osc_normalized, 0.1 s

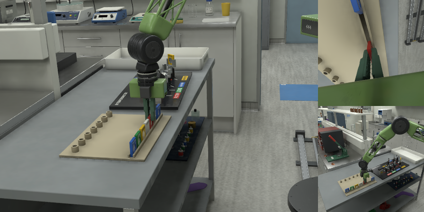R 969 233 33, 0 0 -100, -86 51 0, 7. Base. Camera 1320 1566 546, -26 -91 -32, -95 29 -6

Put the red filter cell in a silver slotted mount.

[0.000, 0.000, 0.056, 0.000, 0.001, 0.014, 1.00, 0.000, 0.000, 0.000]
